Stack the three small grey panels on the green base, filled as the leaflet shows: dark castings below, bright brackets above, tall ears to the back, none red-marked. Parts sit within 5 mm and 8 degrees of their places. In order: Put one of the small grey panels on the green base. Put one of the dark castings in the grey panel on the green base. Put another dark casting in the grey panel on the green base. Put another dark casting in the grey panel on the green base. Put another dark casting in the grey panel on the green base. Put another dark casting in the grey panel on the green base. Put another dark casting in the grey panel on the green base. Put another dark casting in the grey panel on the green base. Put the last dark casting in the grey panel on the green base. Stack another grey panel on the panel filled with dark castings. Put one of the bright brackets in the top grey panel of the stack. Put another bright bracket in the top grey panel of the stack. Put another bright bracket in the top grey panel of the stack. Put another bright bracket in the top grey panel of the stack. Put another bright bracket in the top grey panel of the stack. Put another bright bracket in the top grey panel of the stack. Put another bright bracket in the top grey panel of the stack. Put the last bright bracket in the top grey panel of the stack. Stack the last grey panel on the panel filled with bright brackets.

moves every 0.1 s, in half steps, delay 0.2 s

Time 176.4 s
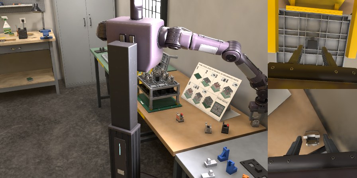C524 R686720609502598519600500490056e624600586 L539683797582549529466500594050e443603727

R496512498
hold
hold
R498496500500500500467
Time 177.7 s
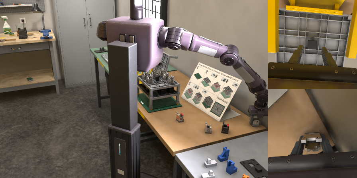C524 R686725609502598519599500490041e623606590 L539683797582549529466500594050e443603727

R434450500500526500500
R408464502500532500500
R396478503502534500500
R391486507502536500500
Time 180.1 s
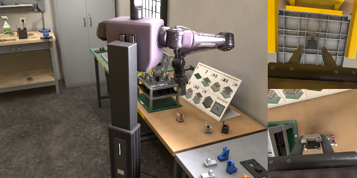C524 R575688653519598507534500406041e625594615 L538683797582549529466500594050e443603727

R429452567e426414611 Le506506498
R433454570e420412589
R435460570e421432569
R439480566e436472554
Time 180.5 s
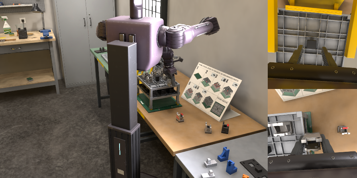C524 R560678668519598507534500406041e611578645 L538684797582549529466500594050e443603727

R450508557e449508545
R472524534e466520530
R489528513
R498518500
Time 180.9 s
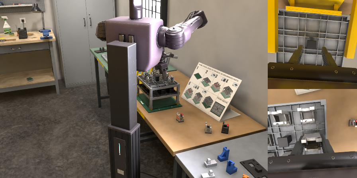C524 R547677683519598506533500406041e594571660 L538683798582549529466500594050e442603727

hold
hold
hold
hold
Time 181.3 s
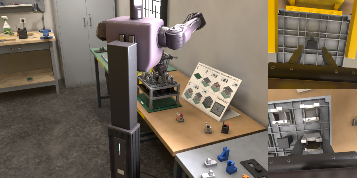C524 R547680683519598507534500406041e594573661 L538683797582549529466500594050e442603727

hold
R502498496
R504498494
hold
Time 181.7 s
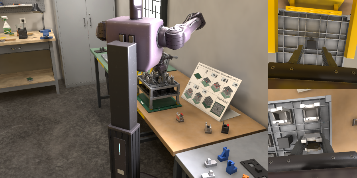C524 R547680683519598507534500406041e594573661 L538683798582549529466500594050e442603727

hold
hold
R500512496
R502524496
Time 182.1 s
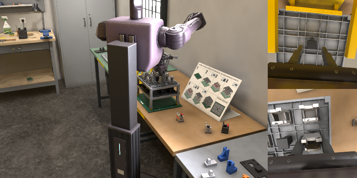C524 R547680683519598507534500406041e594573661 L538683798582549529466500594050e442603727

R502522496
R502516498500500500515
hold
R498500496
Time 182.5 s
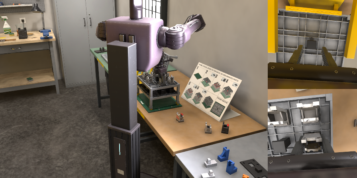C524 R548684683519598507534500406041e594576661 L538683798582549529466500594050e442603727

hold
hold
hold
R502496496
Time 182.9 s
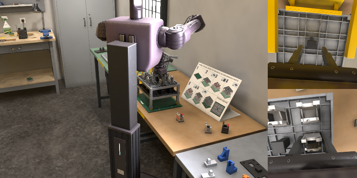C524 R547685683519598507534500406056e593577662 L538683798582549529466500594050e442603727

R502478496
R500456498
R500430498500502502500e505440484
R504414494500506502500e508418474
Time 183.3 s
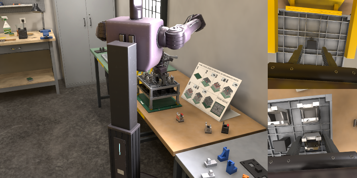C524 R547680683519598507534500406056e594574661 L538683798582549529466500594050e442603727

R525422480500508502500e525430458
R550442465498510504500e548448437
R573476453498512506500e563474426
R586506446498512506500
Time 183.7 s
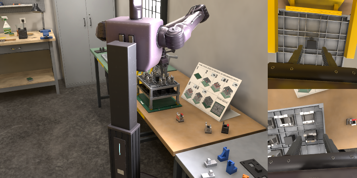C524 R551666681517598506530501404056e597561655 L538683798582549529466500594050e442603727

R588522442498510504500
R586528442500510504500
R580530441500512504500
R576534437500512504500e553546395
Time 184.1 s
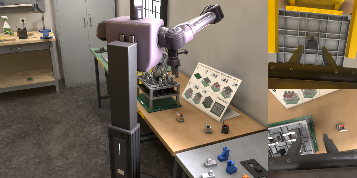C524 R569667669514599503521500402056e612559637 L538683797582549529466500594050e442603727

R571538433500512504500e548564383
R565544428498512504500e536574378
R555548422500512504500e519574375
R544552417500512502500e505570374
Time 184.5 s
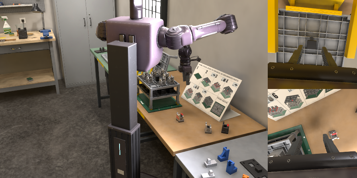C524 R587676654509600501511500401056e626574606 L538683797582549529466500594050e442604727

R534552414500512502500e488560375
R530550412500512504500e472540378
R526548410500512504500e462522385
R524548409500510504500e457508397
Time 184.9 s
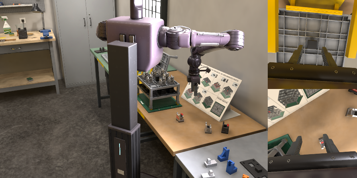C524 R595687638507600500503500400056e625585584 L538683797582549529466500594050e442603727

R522548409500510504500e456498411
R524548409500512504500e457486427
R522546409502512504500e458478443
R522546411502512504500e467474460
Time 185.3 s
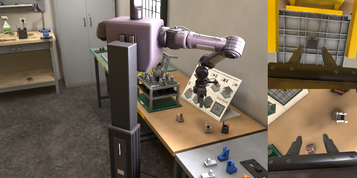C524 R601699615503600499494499400056e613586556 L538683797582549529466500594050e443604727

R522542415500510504500e476476474
R519536427502508502500e487484485
R512528443e496484498
R509518462500502500500e504490504
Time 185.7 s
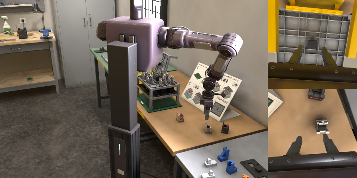C524 R606708599500600500487500401056e608582549 L538683797582549530466500594050e443604727

R503508482e504498504
Re504500504
hold
hold
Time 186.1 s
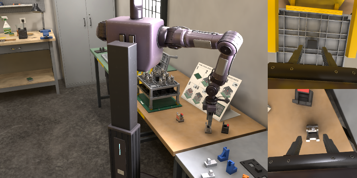C524 R608712592500600500485500401056e607579549 L538683797582549529466500594050e443604727

hold
hold
R496500498
R494500500
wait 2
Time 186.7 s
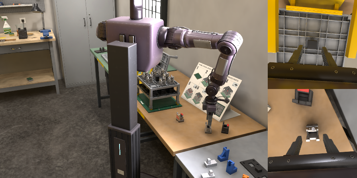C524 R608711592500600500485500401056e607579549 L538683797582549529466500594050e443604727

hold
R498518498
R498538498500502500500e533518540
R500548498500504500500e539522549
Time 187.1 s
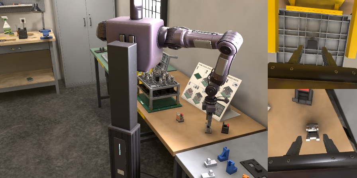C524 R607712593500600500485500401056e607579549 L538683797582549529466500594050e443604727

R498550498500504500500e531530546
R498540500e524526536
R496528500502502498500
R496512498
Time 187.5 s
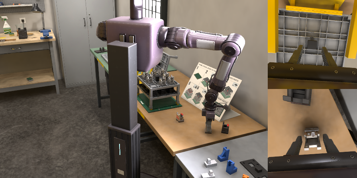C524 R607724592499600500483499402056e615586560 L539683797582549529466500594050e443604727

hold
R498498498
R498500500500500500467
hold
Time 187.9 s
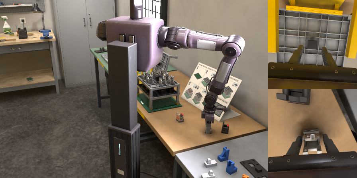C524 R607725592500600500482500402056e616587561 L538683797582549529466500594050e443604727

hold
hold
hold
hold
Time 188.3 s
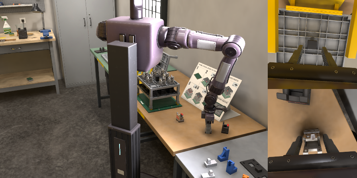C524 R607726592500600500482500402055e616587561 L538683797582549529466500594050e443604727

hold
hold
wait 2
R498480498
R498462498
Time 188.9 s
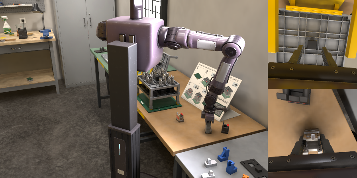C524 R607726592500600500482500402041e616587561 L538683797582549529466500594050e443604727

R498452500
R498452500500492500500
R498468500500456500500
R498488500500414500500
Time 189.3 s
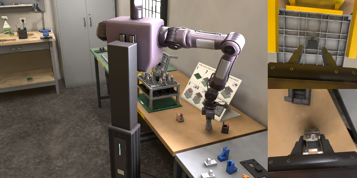C524 R607717592500600500484500401041e612581554 L538683797582549529466500594050e443604727

R498496500500396500500
R498498500500394500500
R498498500500392500500
R498498498500392500500
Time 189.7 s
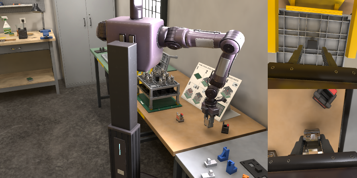C524 R607715592500600500544500410041e612580554 L538683797582549529466500594050e443604727

R496496498500392500500e500502500
R496496500502392500500
R498496500502392500500
R498492500500400500500
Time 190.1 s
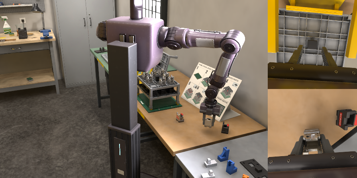C524 R607715592500600500596500472041e612579555 L539683797582549529466500594050e443604727

R495470508500428500500
R493446520500460500500
R485438547500470500500
R475442572500468500500e500510498
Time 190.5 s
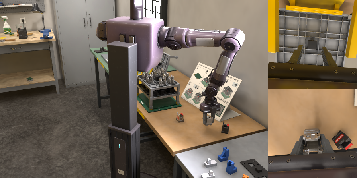C524 R607711594500600500594500534041e612577555 L539683797582549529466500594050e443604727

R472446586500468498500
R474448590500468498500
R472450588498466500500
R472452590500466500500
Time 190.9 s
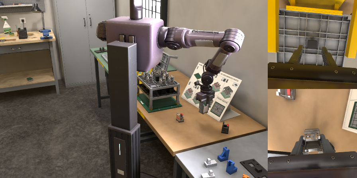C524 R602698612500600500582499558041e612579555 L538683797582549529466500594050e443604727

R470454590500468500500
R466454588500468500500
R460452585500466500500
R456452583500466500500
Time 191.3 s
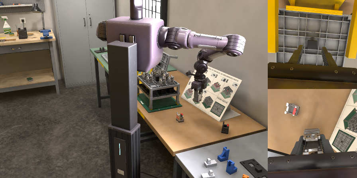C524 R596688632500600500565500576041e620589569 L538683797582549529466500594050e443604727

R450454581500468500500e527526610
R443454576500468500500e520506624
R433454570500466500500e513484627
R426458561500466500500e501470630
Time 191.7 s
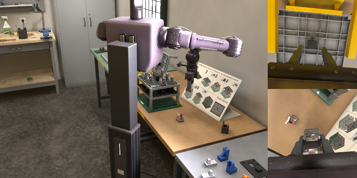C524 R587679648500600500546500589041e625594585 L538683797582549529466500594050e442604727

R418460553500466500500e489454632
R411464546500466502500e477442627 Le508506501
R407468542500468502500e462434624
R405472540502468500500e444430620
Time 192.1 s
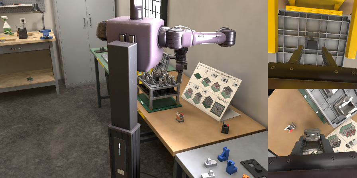C524 R570670662501600500521500598041e626588613 L538683798582549529466500594050e442603727

R403476538502466500500e430426612
R401484535500466502500e415426602
R404502532500466502500e410450592
R412522528502468500500e416492581
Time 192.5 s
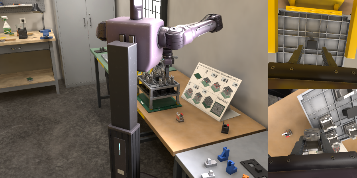C524 R550665671501600500496500600041e614573640 L538683798582549529466500594050e442604727

R432546521502470502500e436528562
R457562513500472502500e463550542
R484554503500482502500e485550521
R496538498502492502500
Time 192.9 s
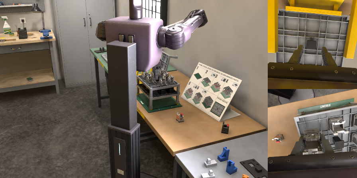C524 R532673677501600500473500596041e596569658 L538683798582549529466500594050e442604727

R500518496
hold
hold
hold
